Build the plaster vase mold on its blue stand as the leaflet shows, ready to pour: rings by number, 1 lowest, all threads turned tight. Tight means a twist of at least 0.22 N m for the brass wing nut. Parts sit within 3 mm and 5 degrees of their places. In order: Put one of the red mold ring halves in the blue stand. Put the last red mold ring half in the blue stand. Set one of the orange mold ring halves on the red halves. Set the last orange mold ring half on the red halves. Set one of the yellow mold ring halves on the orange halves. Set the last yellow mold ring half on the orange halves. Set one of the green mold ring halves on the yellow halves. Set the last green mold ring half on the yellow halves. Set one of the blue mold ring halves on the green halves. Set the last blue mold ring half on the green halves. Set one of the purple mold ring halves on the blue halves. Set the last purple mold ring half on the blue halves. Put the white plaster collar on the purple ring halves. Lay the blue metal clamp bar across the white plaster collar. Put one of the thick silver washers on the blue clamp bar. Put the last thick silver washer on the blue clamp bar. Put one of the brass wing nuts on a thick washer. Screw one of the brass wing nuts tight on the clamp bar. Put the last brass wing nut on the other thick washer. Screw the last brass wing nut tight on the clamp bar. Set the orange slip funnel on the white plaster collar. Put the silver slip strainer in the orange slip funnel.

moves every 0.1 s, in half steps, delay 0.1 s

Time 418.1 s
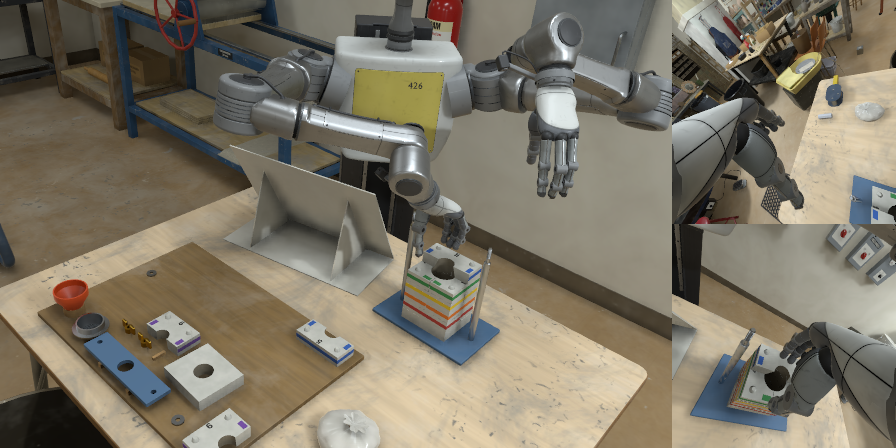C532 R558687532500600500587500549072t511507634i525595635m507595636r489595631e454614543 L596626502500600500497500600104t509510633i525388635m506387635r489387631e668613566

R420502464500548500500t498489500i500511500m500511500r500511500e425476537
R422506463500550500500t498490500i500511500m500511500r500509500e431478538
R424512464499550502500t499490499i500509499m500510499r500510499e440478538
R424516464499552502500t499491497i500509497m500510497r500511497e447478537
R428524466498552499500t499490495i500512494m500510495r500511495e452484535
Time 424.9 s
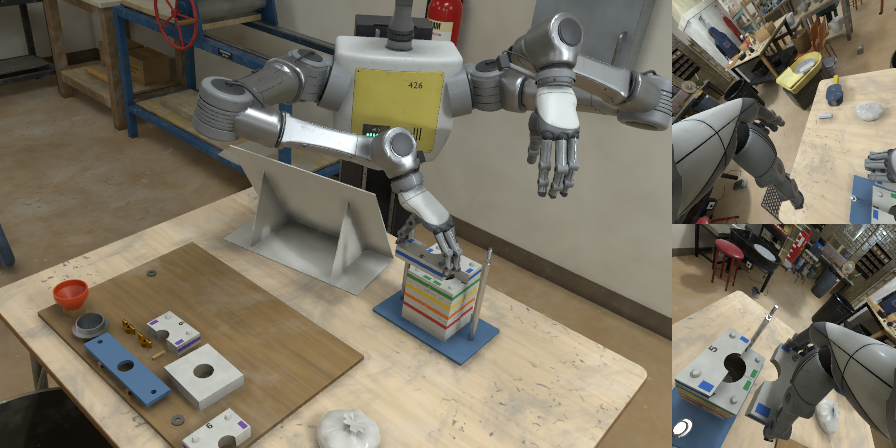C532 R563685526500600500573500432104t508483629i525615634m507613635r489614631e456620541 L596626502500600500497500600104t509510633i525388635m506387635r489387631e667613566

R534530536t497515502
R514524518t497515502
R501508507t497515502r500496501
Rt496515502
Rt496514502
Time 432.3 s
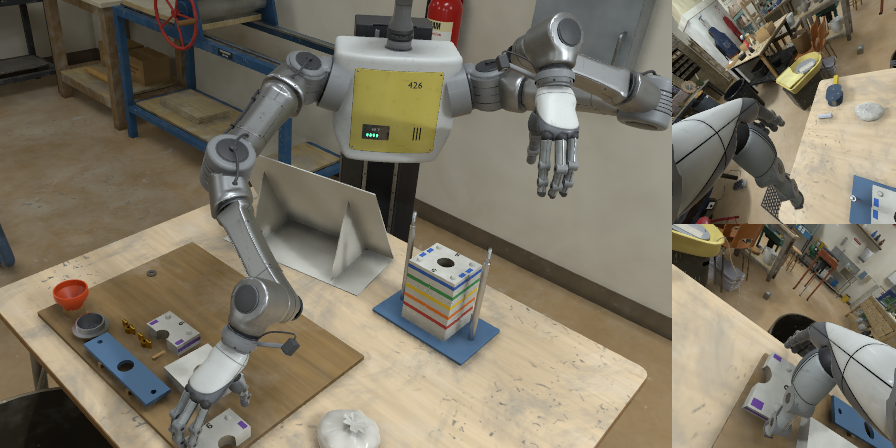C532 R462726440500600500432500426104t508485630i525617632m506618633r489618629e454652543 L596626502500600500497500600104t509510633i525388635m506387635r489387631e668613567

R497542505e526526497
R501534503
R501518503
hold
hold
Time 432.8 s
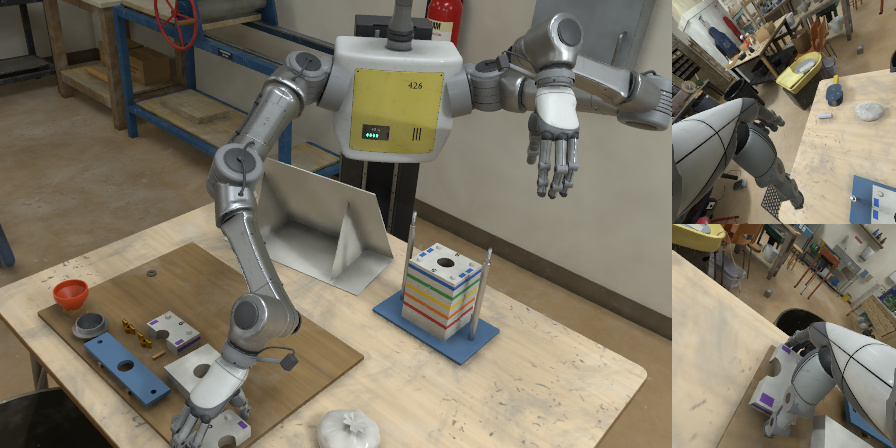C532 R462734441500600500432500426104t508485630i525617633m506618633r489618629e456656543 L596626502500600500497500600104t509510633i525388635m506387635r489387631e668613566

Rt500501501i500498501m500498501r500498501
Rt501505503i500495503m500494503r500495503
hold
Rt501506502i500495502m500495501r500495501
Rt500501500i500501500m500495500r500494500
hold
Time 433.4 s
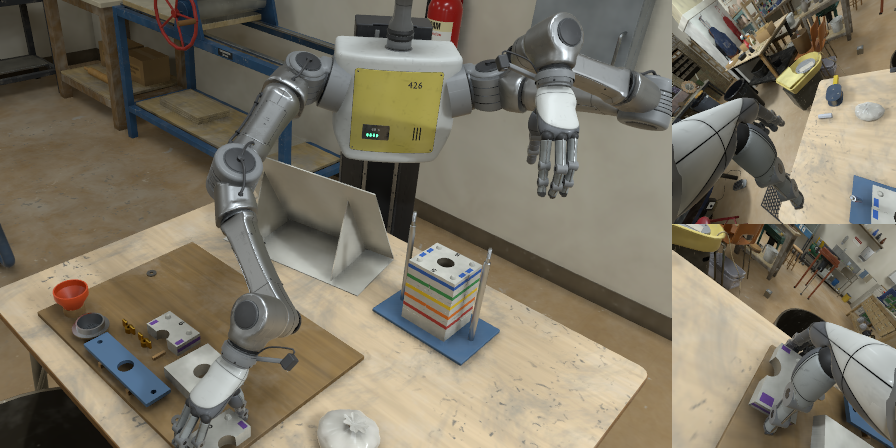C532 R462734441500600500432500426104t509489633i525613635m506611635r489612631e456656543 L596626502500600500497500600104t509510633i525388635m506387635r489387631e668613567

Rm500495500r500494500
Rt500505501i500496501m500499500r500497500
Rt500514503i500491502m500498500
Rt500523504i499488503m500496500r500497501
Rt500524504m500494501r500495501
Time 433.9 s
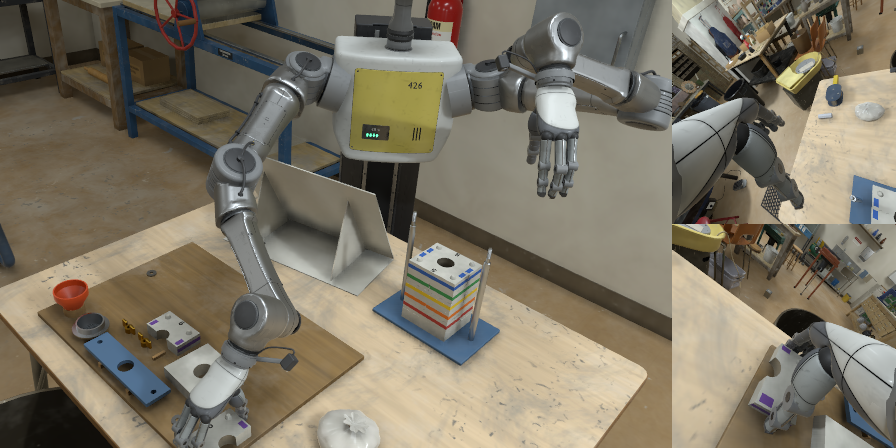C532 R462734441500600500432500426102t509491633i525610635m506609635r489608631e456656543 L596626502500600500497500600104t509510633i525388635m506387635r489387631e668613566

Rt500526504i499487502m500489500
Rt500525504i500486503r500495501
Rt500525504
Rt500526503i500489502
R500492504500500500500t500526504
R504466506t500526503
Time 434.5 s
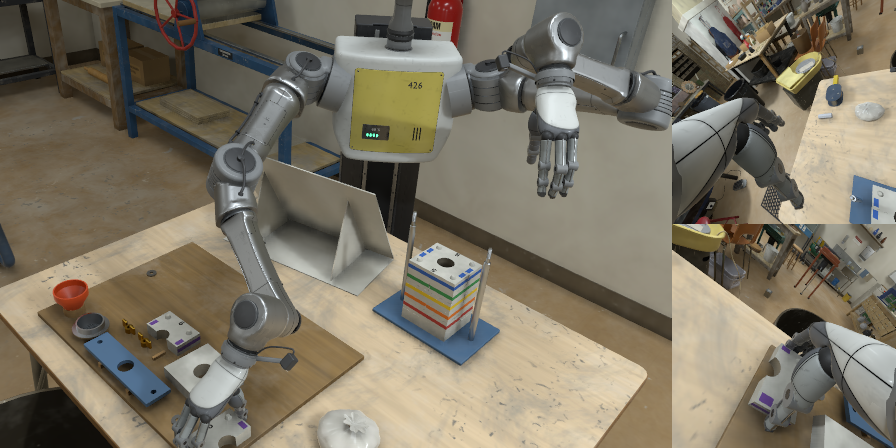C532 R462733441500600500432500426101t509491633i525609635m506608635r489608631e456655543 L596626502500600500497500600104t509510633i525388635m506387635r489387631e668613566

R511434510500496500500t500526503
R535416530500480500500t500526503i499490502
R561418553500464500500t500526503
R575430567500452500500t500525503i499489502e434446522
R577440566501446498500t500525503e449448520
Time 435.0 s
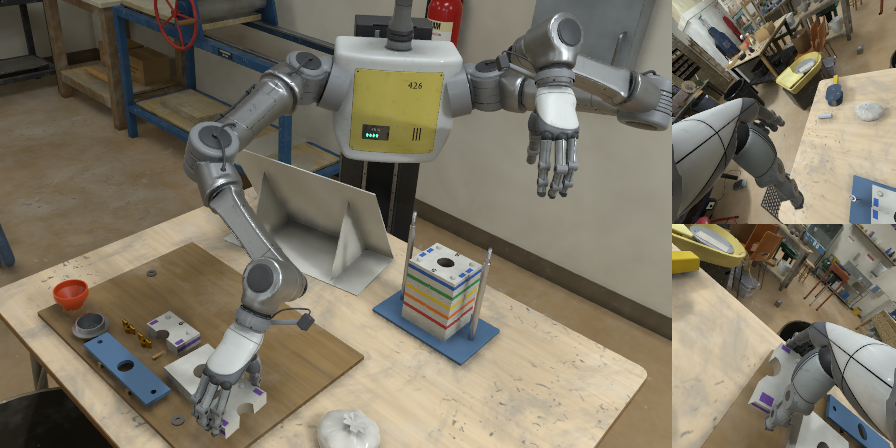C532 R473716450499600499450499413101t509492633i525609635m506608635r489608631e441642547 L596626502500600500497500600104t509510633i525388635m506387635r489387631e668613567

R578450564503442499500t500525503
R576452563503440499500t499525503
R573454561503440499500t499525503
R571454560501438498500t499525503
R570454558501436498500t499525503e481462513
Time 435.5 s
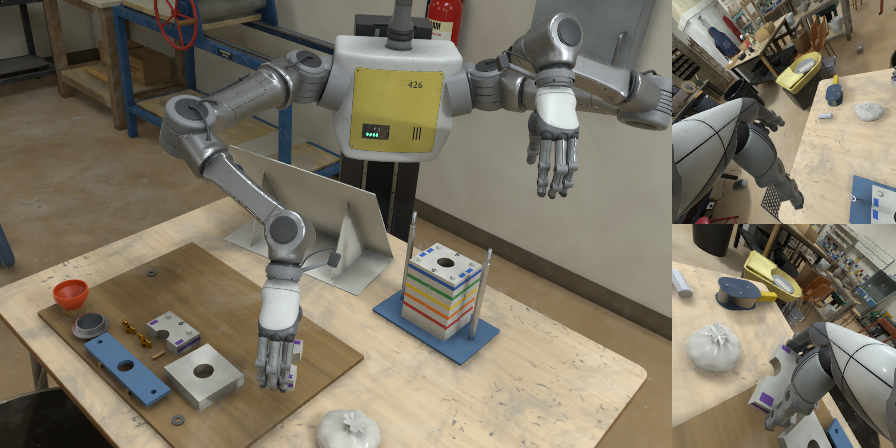C532 R493705465499600499501499400101t509492633i525609635m506608635r489608631e431633553 L596626502500600500497500600104t509510633i525388635m506387635r489387631e668613567

R568456557501434498500t499525503e492458507
R566456556503434499500t499525503
R566458556503434499500t499525503
R567454554501432498500t499525503
R566456556501432498500t499525503
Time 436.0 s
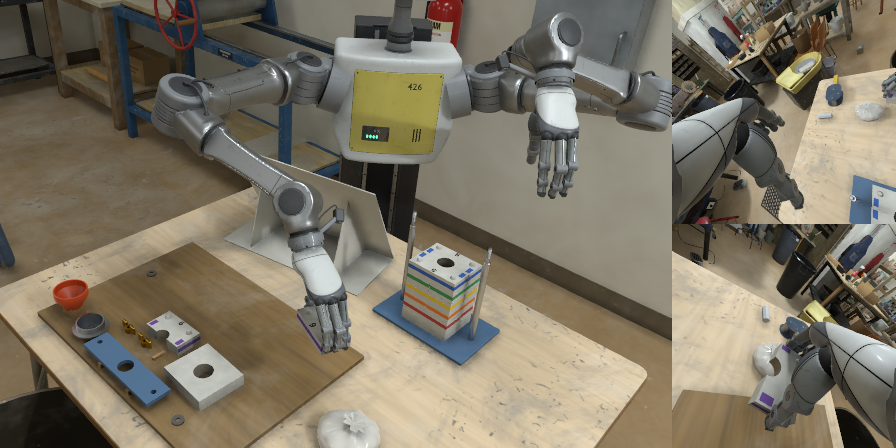C532 R510695479499600500558500418101t509492633i525609635m506608635r488608631e429622555 L596626502500600500497500600104t509510633i525388635m506387635r489387631e667613566

R565456555501432498500t499525503i500489502
R567458554501434498500t499525503
R569460555500434500500t498525503
R570462558502432501500t498525503
R570464558502432501500t498525503e545500470
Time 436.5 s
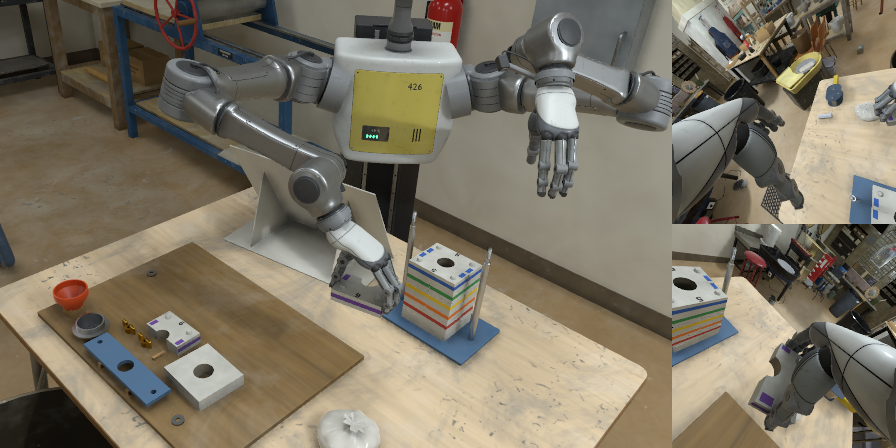C532 R528685493499600499594500465101t509492633i525609635m507608635r489608631e435615552 L596626502500600500497500600104t509510633i525388635m506387635r489387631e667613566

R572468559503434499500t498525503e548508470
R575474560501436498500t498525503e557518465
R576480563501436498500t498525503e564524464
R577484566502436501500t498525503
R581490567502438501500t498525503r501495501
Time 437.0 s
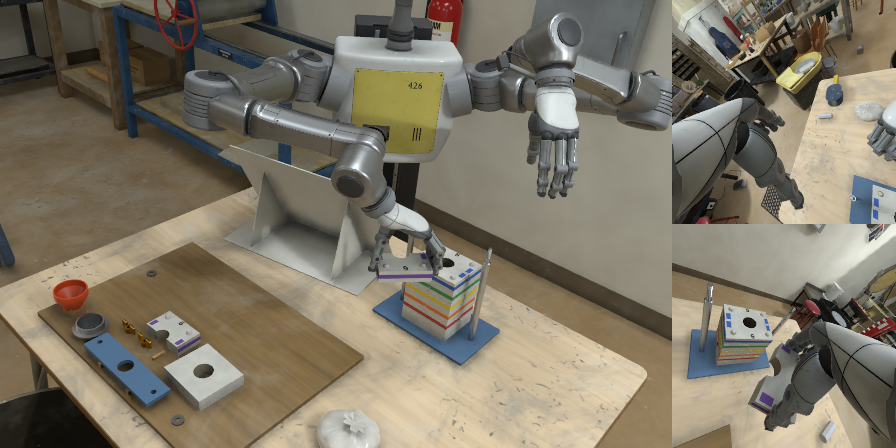C532 R547679509500600500597501523101t509491633i525609635m507608635r489608631e449618544 L596626502500600500497500600104t509510633i525388635m506387635r489387631e667613566

R585500569501442498500t498525503i500490502
R586510570501444498500t498525503e595526468
R588518575500446500500t498525503e599522474
R585522572500454500500t498525503e599528478
R566532558500468500500t498525503e578532486
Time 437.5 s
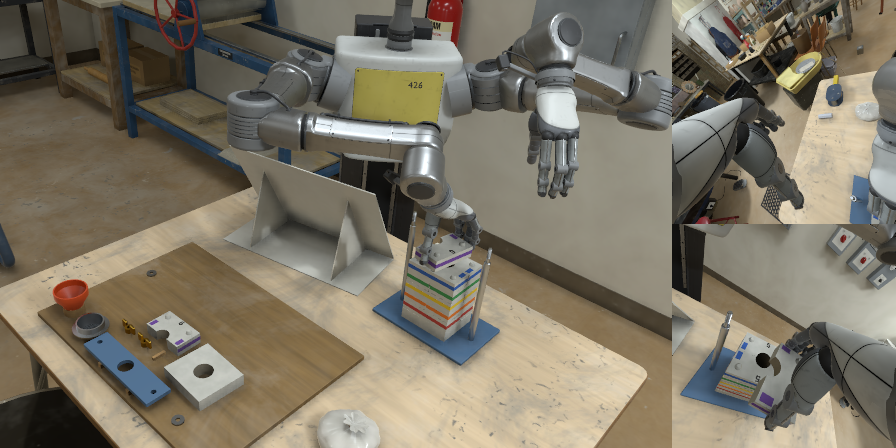C532 R570683526500600500575500567101t509492633i525609635m507608635r489608631e472624537 L597626502500600500497500600104t509510633i525388635m506387635r489387631e668613566

R540536537501482498500t498525503e550528493
R517524519501492498500t498525503e523522498
Rt498525503
Rt498525503r500495501
R496498503t498525503
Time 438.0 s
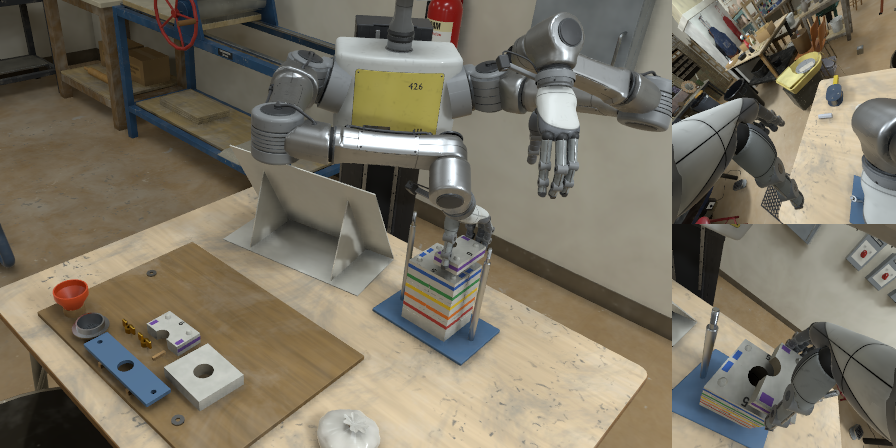C532 R576688531500600500569500573101t509492633i525609635m507608635r489608631e479628536 L596626502500600500497500600104t509510633i525388635m506387635r489387631e667613566

Rt498525503
Rt498524503r500496501
Rt498524503
R495498502t498524503
Rt498524503
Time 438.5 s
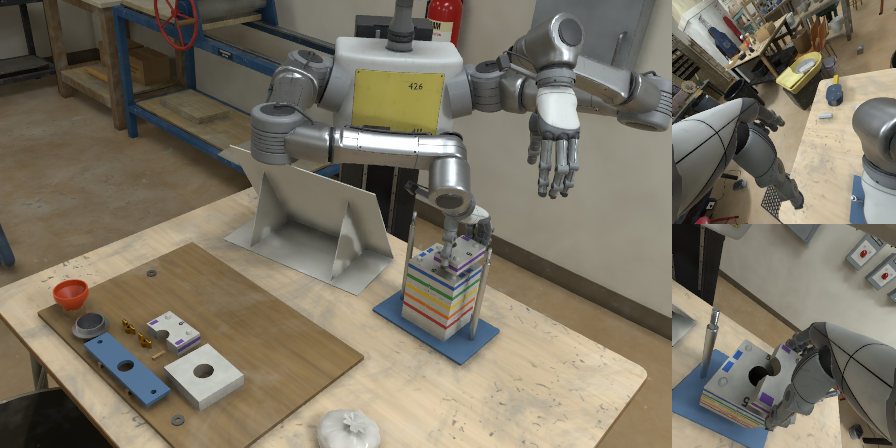C532 R576689531500600500569500573101t509492633i525609635m507608635r489608632e478628536 L597626502500600500497500600104t509510633i525388635m506387635r489387631e667613566

Rt498524503
Rt498524503
Rt498524503
R499502502t498524503
R500510500t498524503
R500516500t498524503
R499516502t498524503
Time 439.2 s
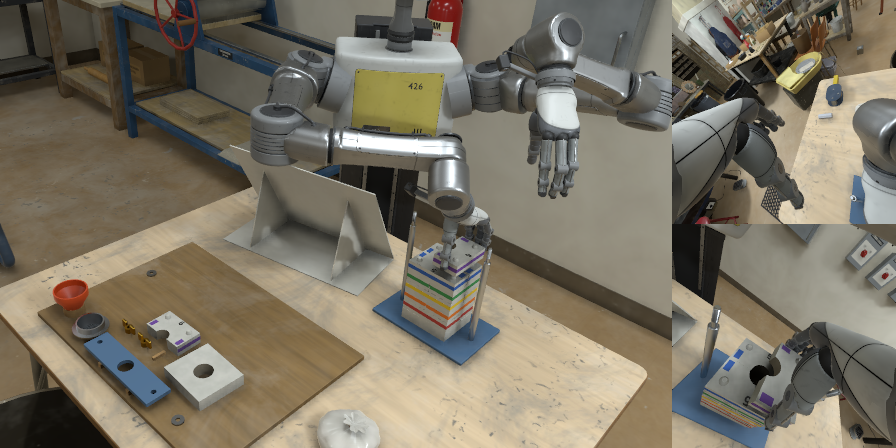C532 R576690531500600500569500573101t509492633i525609635m507608635r489608632e479629536 L597626502500600500497500600104t509510633i525388635m506387635r489387631e667613566

R498516504t498524503
R496514503t498524503
R497510501t498524503
Rt498524503
Rt498524503
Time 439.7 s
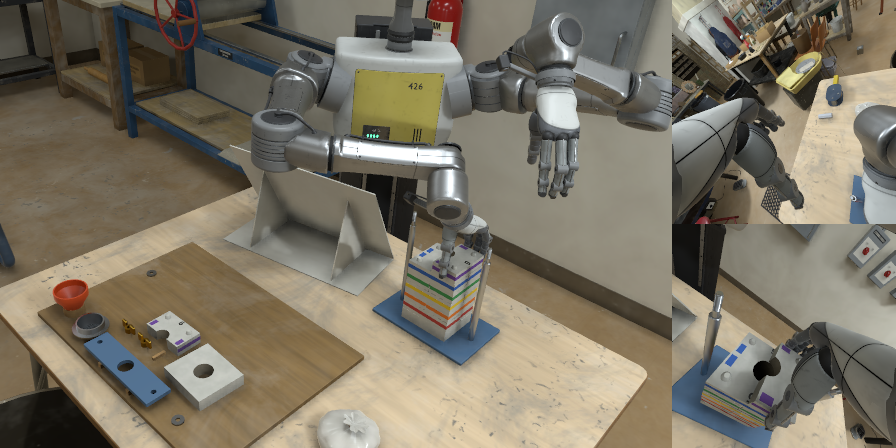C532 R576694531500600500569500573101t509491633i525609635m507608635r489608632e479632536 L596626502500600500497500600104t509510633i525388635m506387635r489387631e667613566

Rt498524504m500489501
Rt498524504
R498500504t499512502i500495501m500494500r500498500
Rt500501500i499500500m500500499r500501500
Rt500501500i500501500m500501500
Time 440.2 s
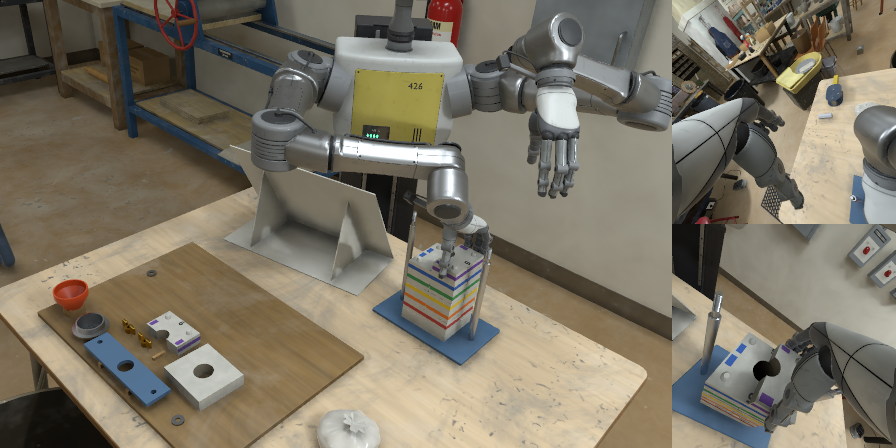C532 R576694531500600500569500573103t509490633i525609635m507608635r489609631e479631536 L597626502500600500497500600104t509510633i525388635m506387635r489387631e667613566

R499498502t500501500i500501500m500501500r500501500
Rt500501500i500501500m500501500r500501500
Rt500500501i500501500m500501500r500502500
Rt500496499i500505499m500505500r500505499
Rt500496498i500506498m500506499r500505498
Ri499503499r500504499
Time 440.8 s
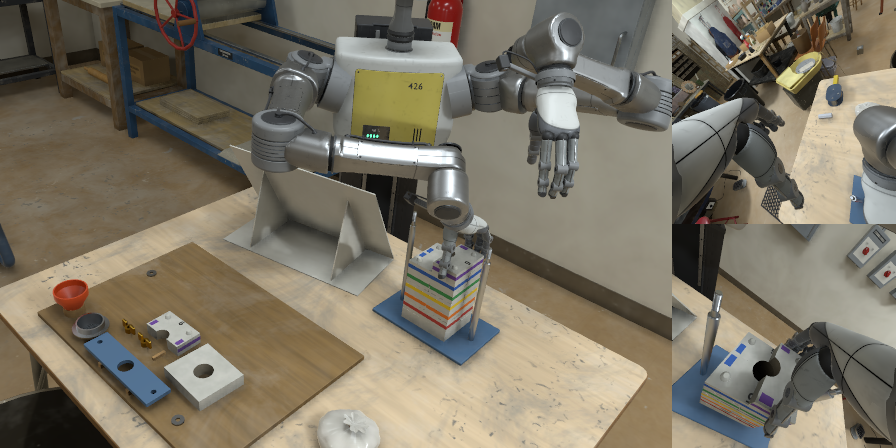C532 R576694531500600500569500573104t508485631i526616634m507614635r489614631e479632536 L596626502500600500497500600104t509510633i525388635m506387635r489387631e667613566

R496484503t500500499
R496452500t498489495i500495502m499498501r500500501e503472499
R478432485t498493497i500498500m499499499r500502499
R447436462500502500500t498496498i500498499
R418458445500508500500t499495498i500506497m500503499
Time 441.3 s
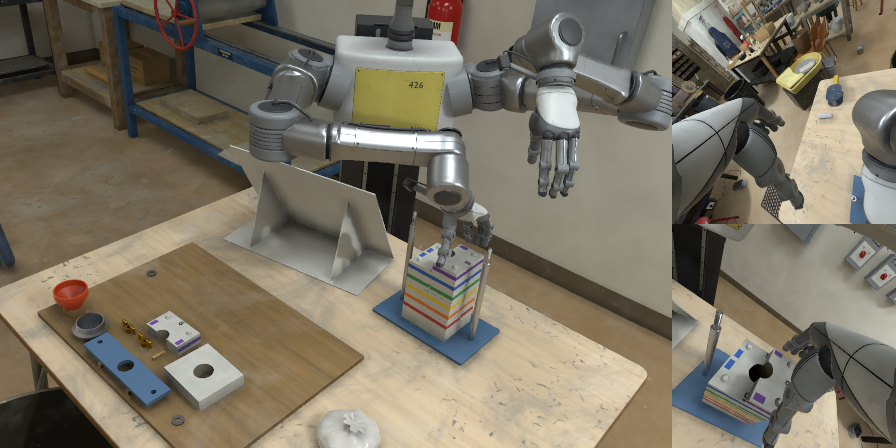C532 R571683527500600500569500572104t507477627i525610635m506614633r489617630e475625536 L597626502500600500497500600104t509510633i525388635m506387635r489387631e668613566

R397484442500516500500t500500499e426494511
R387504453502522501500t501504500e411498520
R382518468499528502500t501509503e398502529
R382524479499532502500t500504502i500499500e394508536
R380528487500536500500t499508502i500495502m500497500e393508544
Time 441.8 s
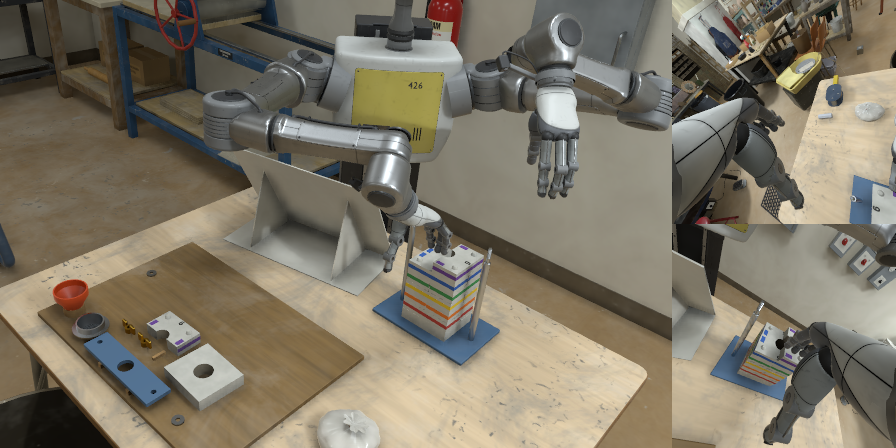C532 R542684516500600500583500556104t508482629i525616633m506617633r489618629e449625543 L596626502500600500497500600104t509510633i525388635m506387635r489387631e668613567

R380530492500538500500t500503502i500501500m500500499e395506552
R381532494500540500500t500502501e397500562
R380532496502542501500m500502500
R380532496502544501500
R384532498500544500500
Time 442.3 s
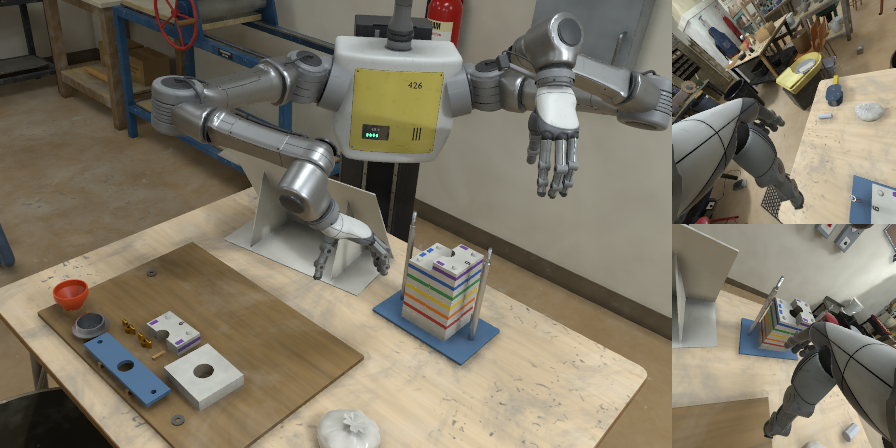C532 R511693514500600501598500521104t508485630i525617633m506617633r489618629e422625560 L596626502500600500497500600104t509510633i525388635m506387635r489387631e668613566

R384532498499544502500e431492571
R384534498499544502500
R384534498500544500500
R382534497500544500500
R382532497499544502500e461490563
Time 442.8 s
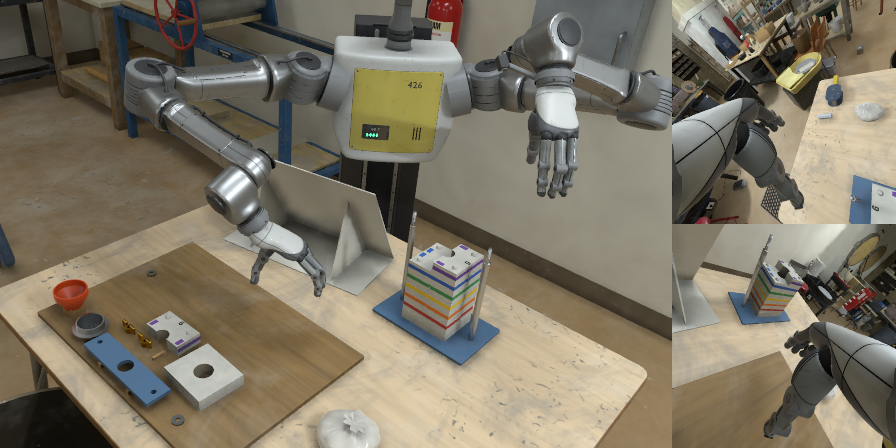C532 R480702513501600501598500481104t508485630i525617633m506617633r489618629e405624581 L596626502500600500497500600104t509510633i525388635m506387635r489387631e668613566

R384532498499542502500
R384532498499538502500
R382534497499536502500
R385532496500534500500
R385536496500532500500
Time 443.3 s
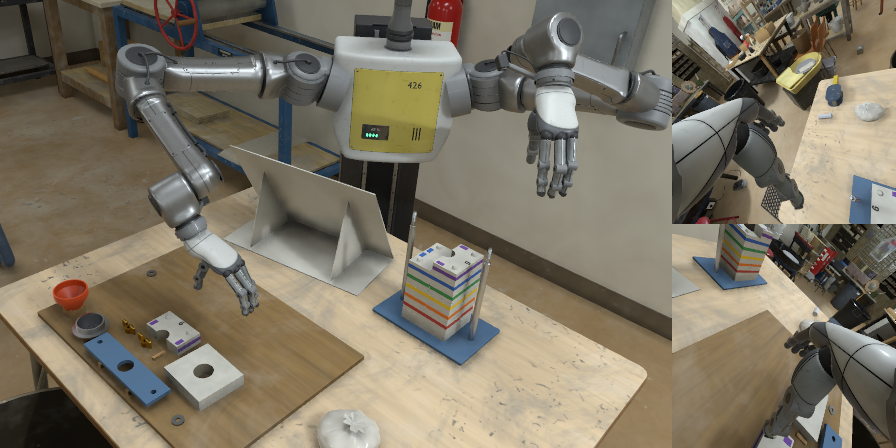C532 R449711512501600501585500448104t508485630i525617633m506617633r489618629e397622596 L596626502500600500497500600104t509510633i525388635m506387635r489387631e667613566

R388542498499528502500e491508518
R406548497499520502500
R441552498499512502500
R473546501
R493522501
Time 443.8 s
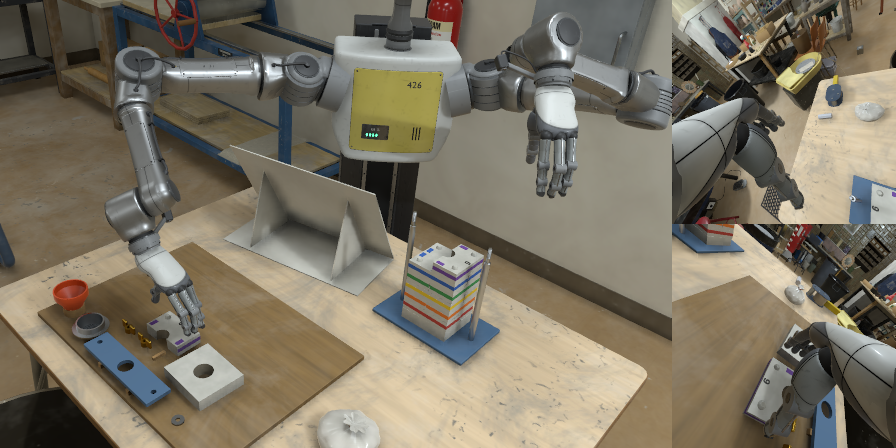C532 R428724511501600501576500435104t508485630i525617633m506617633r489618629e396627598 L596626502500600500497500600104t509510633i525388635m506387635r489387631e667613566

hold
R503496504
hold
hold
hold
R504498500
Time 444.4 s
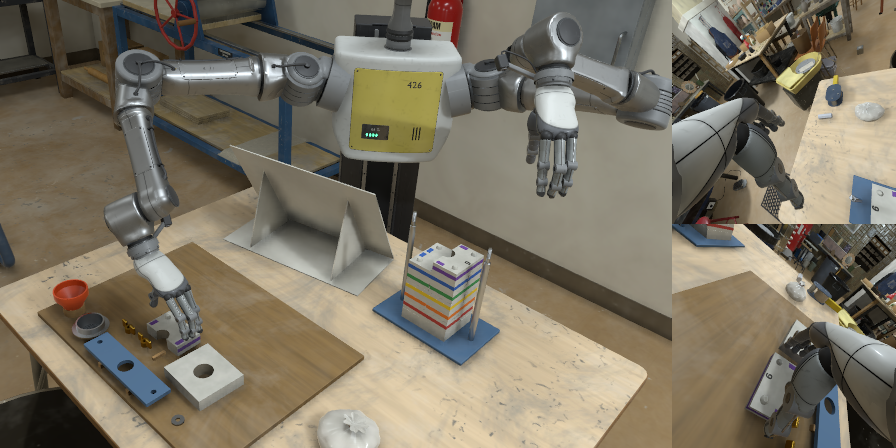C532 R428725511500600500576500435104t508485630i525617633m506617633r489618629e396627598 L596626502500600500497500600104t509510633i525388635m506387635r489387631e667613566

R506496501
hold
hold
hold
R501518503
R501536503
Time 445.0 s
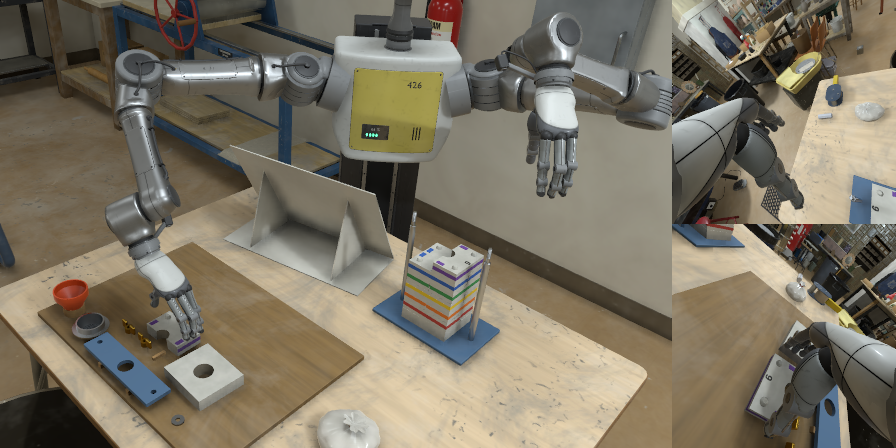C532 R429725511500600500576500435104t508485630i525617633m506617633r489618629e396628597 L596626502500600500497500600104t509510633i525388635m506387635r489387631e667613566

R501542503
R501534503
R501520503
hold
hold
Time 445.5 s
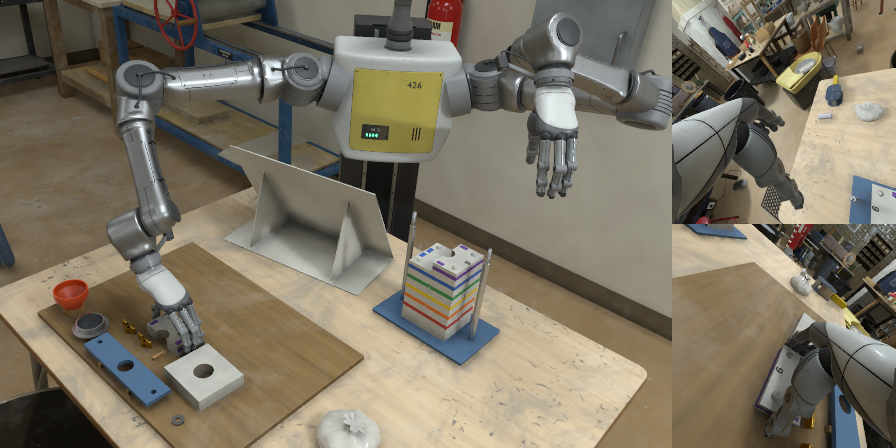C532 R428734511500600501576500435104t508485630i525617633m506617633r489618629e397633595 L596626502500600500497500600104t509510633i525388635m506387635r489387631e667613566

Rt500502501i500497501m500498501r500497501
Rt501505503i500494503m500494502r500494502
hold
Rt501505502i500496502m500495501r500496501
Rt500501500i500500499m500496500r500496500
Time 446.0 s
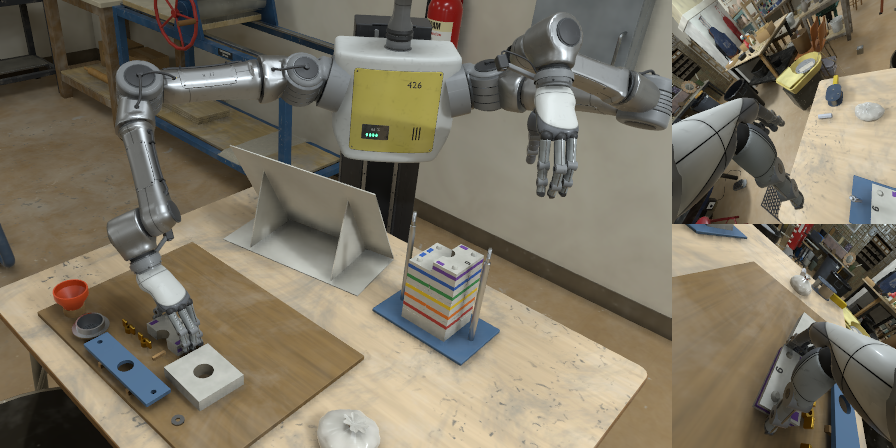C532 R428734511500600500576500435104t509488633i525614634m506611635r489612631e397633596 L596626502500600500497500600104t509510633i525388635m506387635r489387631e667613566

Rm500494500r499494500
Rm500494500r499494500
Rm500494500r500494500
Rt500507502i500498501m500499500r500499500
Rt500516504i500494502m500498501r500498501
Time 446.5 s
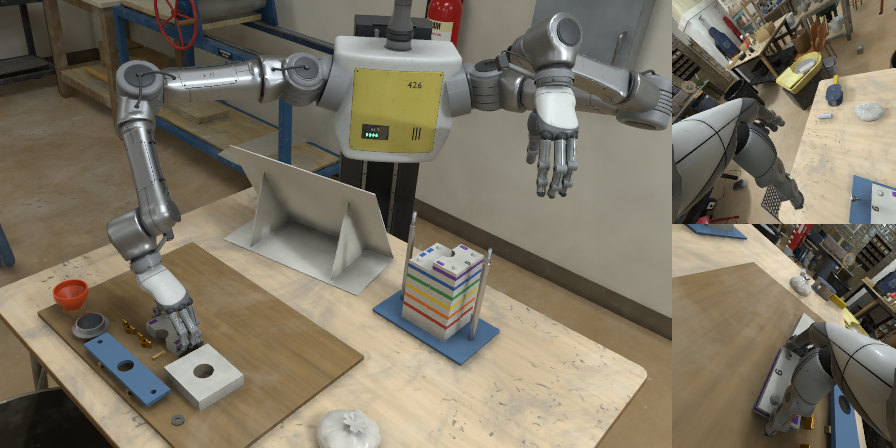C532 R428734511500600500576500435104t508486632i525611635m506606635r489606631e397633596 L596626502500600500497500600104t509510633i525388635m506387635r489387631e667613566

Rt500525505i500490503m500496501r500497501
Rt500525504i499489502m500493500
Rt500523504i499489503m500492500
Rt500523503i499491502
Rt500523503
Rt500523504i500489503
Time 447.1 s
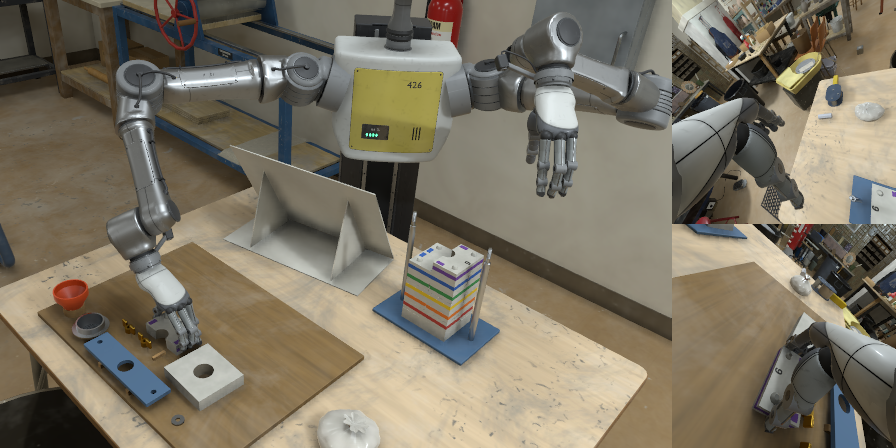C532 R428733511500600500576500435103t509489632i525611635m506606635r489606631e397633596 L596626502500600500497500600104t509510633i525388635m506387635r489387631e667613566

Rt500524504m500494500
R504494502t500524504i500490502
R507464503t500524504i499492502e501478498
R518432504500498500500t500524504i499491502e498460508
R553416505498490499500t500524504i499492502e501458503
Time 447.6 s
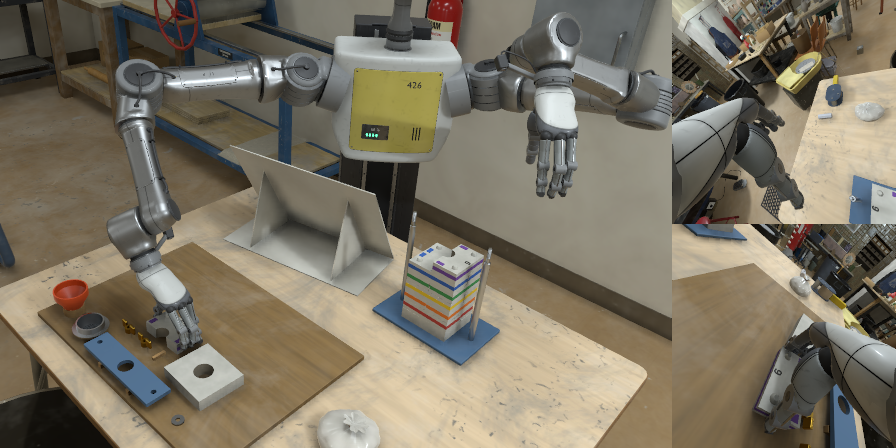C532 R429729511500600500576500435102t509489632i525609636m506606635r489606631e396628597 L596626502500600500497500600104t509510633i525388635m506387635r489387631e667613566

R589422509500478500500t499524504
R612438511499470502500t499524504
R619448510500468500500t499524504
R623452512500464500500t499524504
R623452512500460500500t499524504e525500448
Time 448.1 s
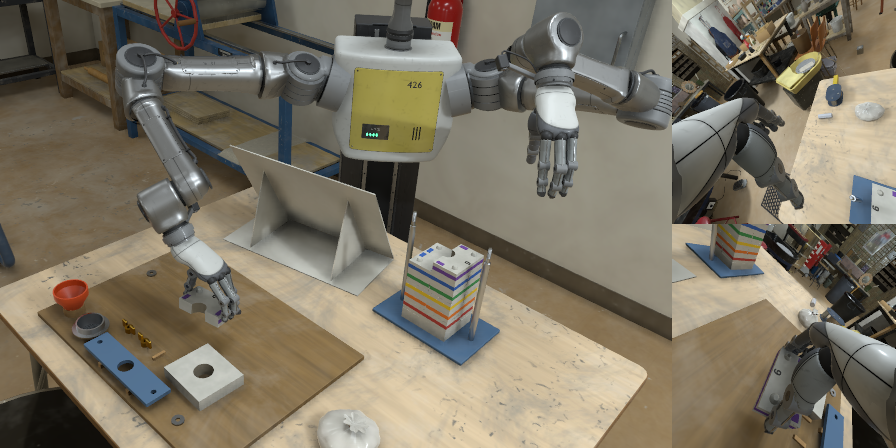C532 R454713513500600500589500454102t509489633i525609636m506606635r488606631e399623593 L596626502500600500497500600104t509510633i525388635m506387635r489387631e667613566

R622452514500458500500t499524504e531502439
R623454512501456498500t499524504e536508433
R623454512501454498500t499524504e544508426
R621454511501452498500t499524504e554504419
R620454513500452500500t499524504
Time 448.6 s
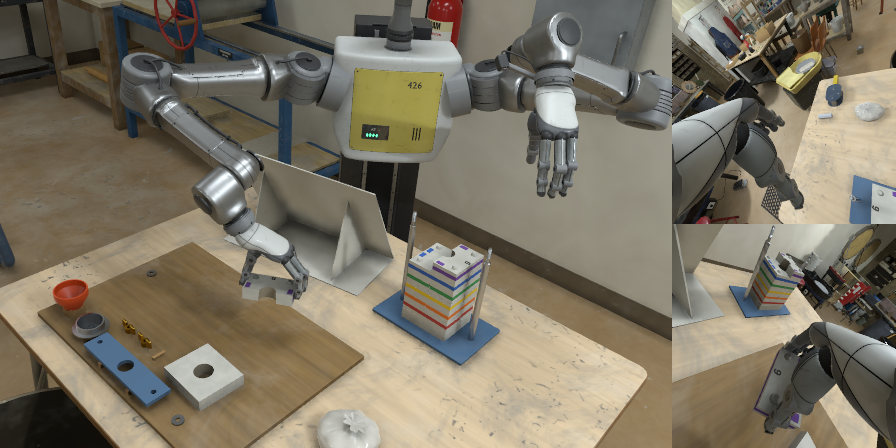C532 R486701516500600500600500492102t509489633i525609636m506606635r488606631e408623576 L596626502500600500497500600104t509510633i525388635m506387635r489387631e667613566

R618454512500452500500t499524504
R620452513501454498500t499524504i500493502
R620454513501454498500t499524504e585504419
R620454513500454500500t499524503m500493500e595496421
R621454516500456500500t499523503i499492502e605498424
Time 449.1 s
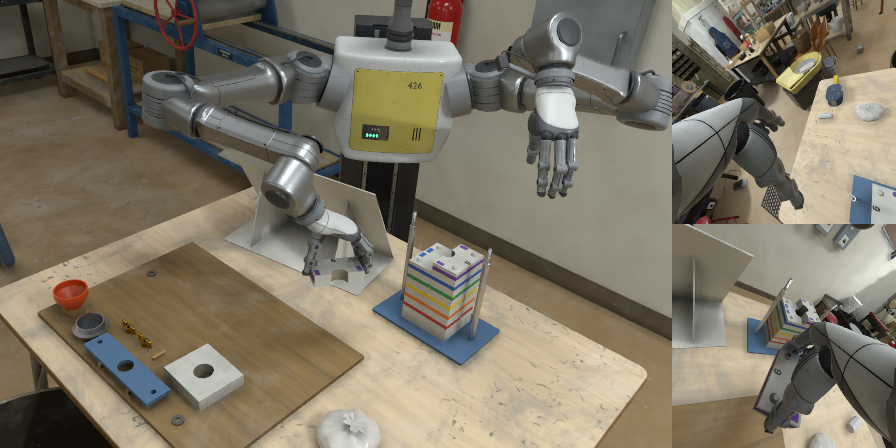C532 R517690518500600500594500535102t509490633i525610636m506607635r489607631e428623555 L596626502500600500497500600104t509510633i525388635m506387635r489387631e667613566

R620456522500460500500t498522503r501495501e604498434
R620458528499462497500t498522503e610492441
R616464540499466497500t498521503i500491502m500491500
R610470552500470500500t498521503r500495501
R594484573500476500500t498521503
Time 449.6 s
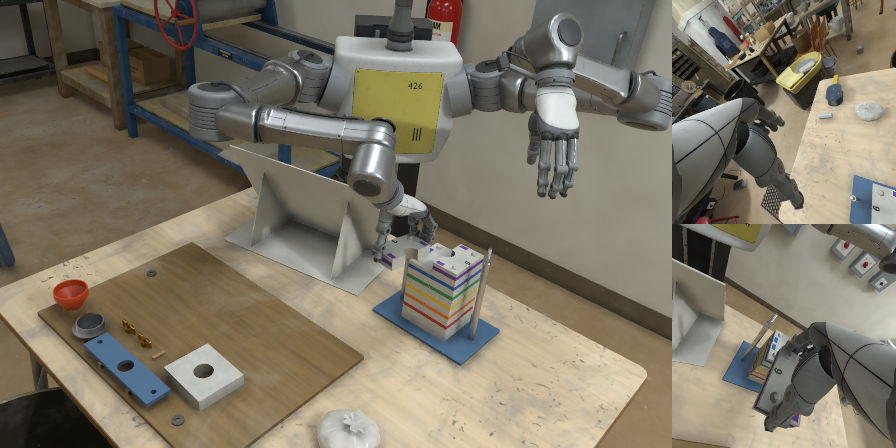C532 R548680525500600500576500565101t509491633i525609636m506607635r489607631e456621541 L596626502500600500497500600104t509510633i525388635m506387635r489387631e667613566

R575502589498484499500t498521503e560500482
R549522579499492497500t498521503r500496501e538504489
R528532553t498521503
R509526527t498521503
R502508510501500498500t498521503
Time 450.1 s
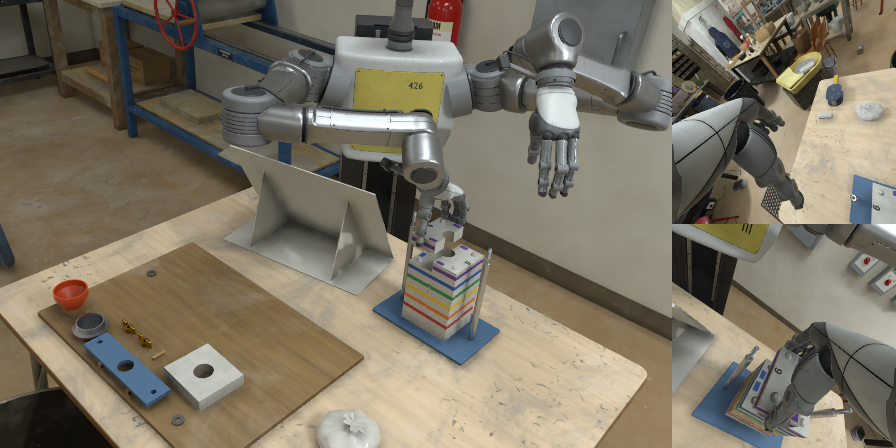C532 R564684543500600500568500573101t509491633i525609636m506607635r489608632e465622538 L597626502500600500497500600104t509510633i525388635m506387635r489387631e667613566

Rt498521503i500493502
Rt497521503
Rt497521503r500496500
Rt497521503i499491502
R496498500t497521503m500491501
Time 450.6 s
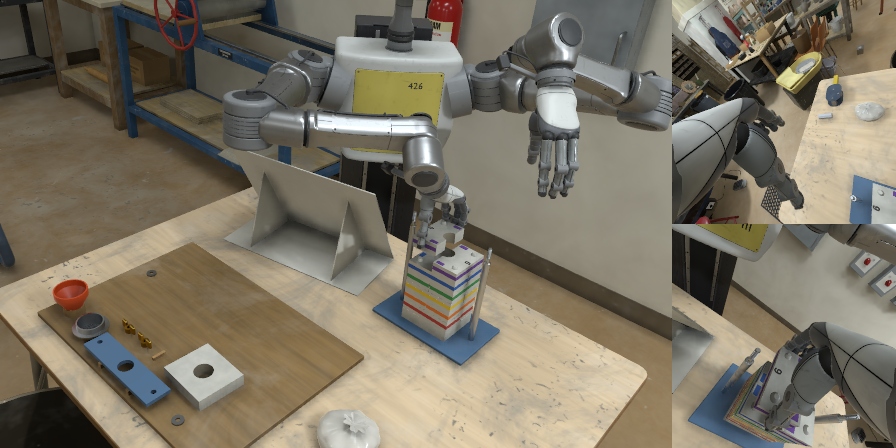C532 R564684543500600500568500573102t509491633i525610636m506607635r489607632e465623538 L597626502500600500497500600104t509510633i525388635m506387635r489387631e667613566

R493498501t497521503
Rt497521503r501495501
Rt497521503i500493502
Rt497521503
Rt497521503i500492502r500496501
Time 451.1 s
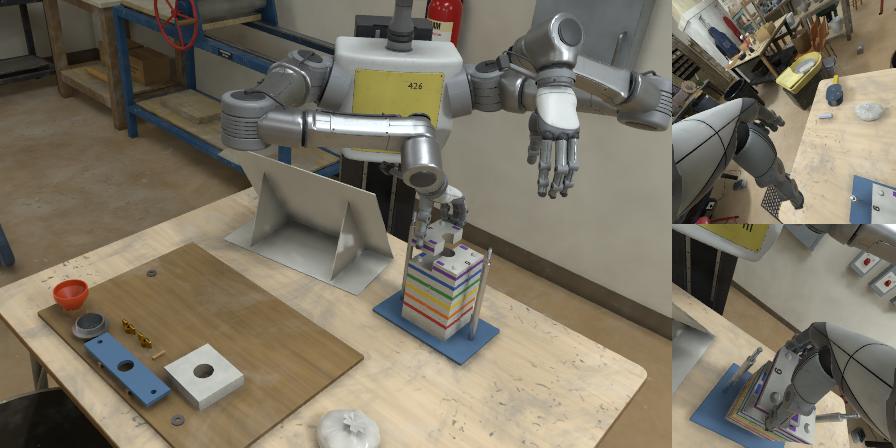C532 R564684543500600500568500573102t509491633i525610636m507607636r489607632e464623539 L596626502500600500497500600104t509510633i525388635m506387635r489387631e667613566

R496500503t497521503
R494506504504502502500t497521503
R493516506t497521503r500497500
R496524505t497521503
R499526502t497521503
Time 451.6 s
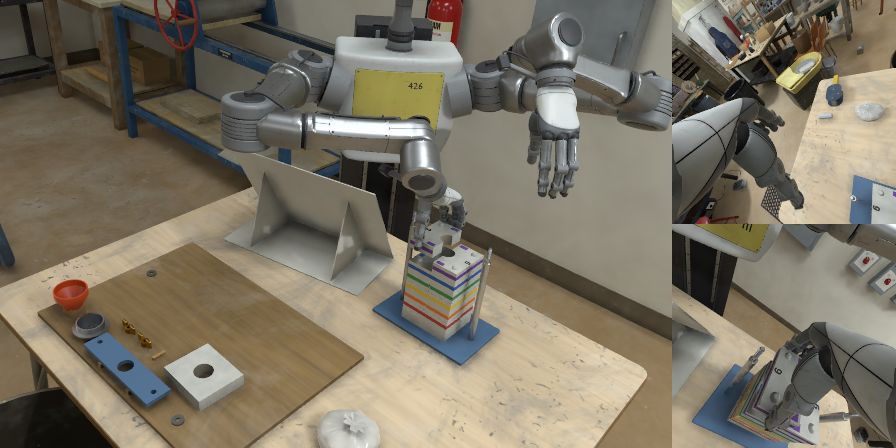C532 R563687543499600502569499573101t509491633i525610636m507607636r489608632e464625538 L596626502500600500497500600104t509510633i525388635m506387635r489387631e667613566

R499520502t497521503r500496501
R500514500t497521503
R503510499t497521503
R503510499t497521503
R500512500t497521503r500497500
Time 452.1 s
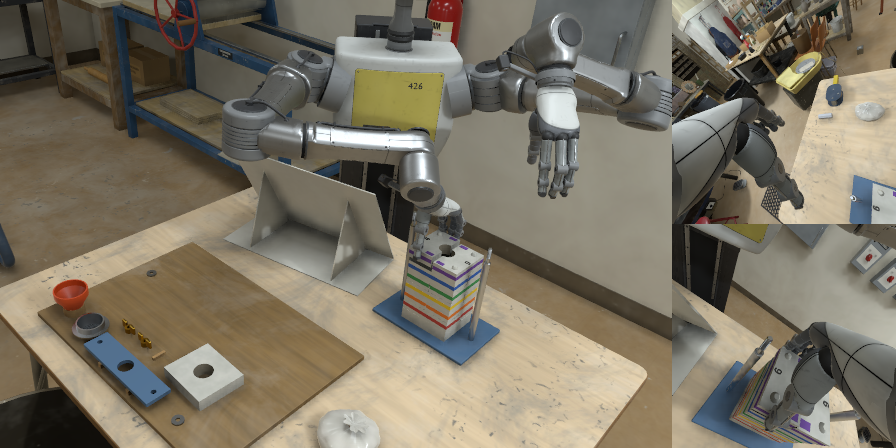C532 R563692543499600502569499573101t509491633i525610636m507607636r489608632e465628538 L596626502500600500497500600104t509510633i525388635m506387635r489387631e667613566

R499510502t497521503
R499504502t497521503
Rt497521503r500496501
R498502504500500500500t497521503
Rt497521503
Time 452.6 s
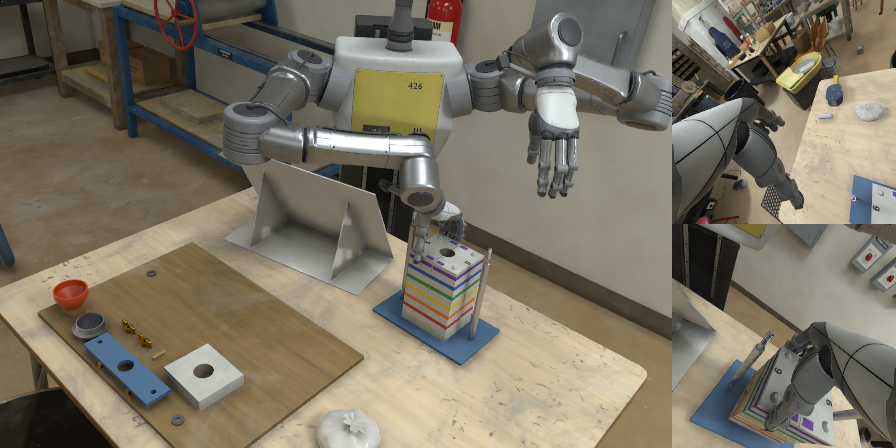C532 R564694542500600502569499573102t509491633i525610636m507607636r489608632e465630538 L596626502500600500497500600104t509510633i525388635m506387635r489387631e667613566

Rt498512502i500496501m500495500r500498500
Rt500501500i500499500m500499500r500500499
R499500502t500499500i500501500m500501500r500501500
hold
Rt500500501i500501500m500501501r500501500
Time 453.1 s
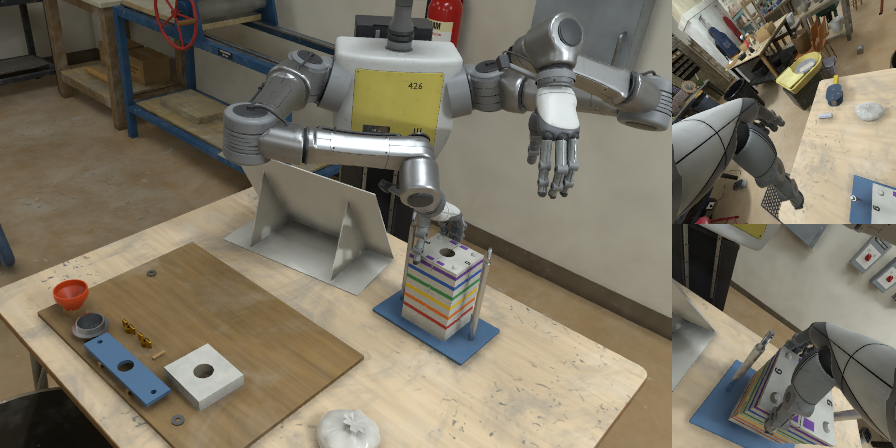C532 R564694542500600503569498572104t508488632i525611635m507608636r489609632e465630538 L596626502500600500497500600104t509510633i525388635m506387635r489387631e667613566

Ri500501500m500501500r500502500
Rt500498499i500506497m500504499r500505499
Rt500499499i500509496m500506498r500506498
Ri500510495
R496488503t498488495i500498501m500497501r500501500
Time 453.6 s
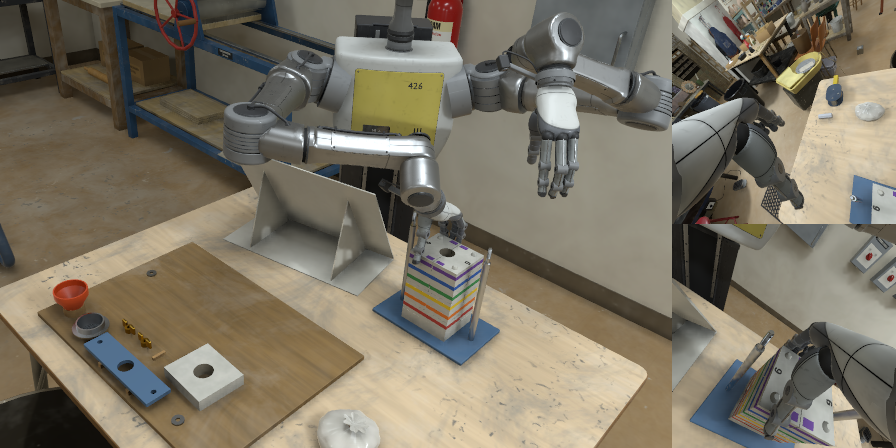C532 R564694542499600502569499572104t508484630i525616633m507614634r489615630e465630538 L596626502500600500497500600104t509510633i525388635m506387635r489387631e667613566

R497458501496500498500t498492496i500492502m500494501r500496501e497474501
R490434489t498494497i500493502m500496501e491456505
R470436457496502500500t499499499i500503499m500504498r500501499
R447454426497506501500t500501500i500512495m500512495r500510495
R429478411500516500500t500501499i500518491m500514493r500511495
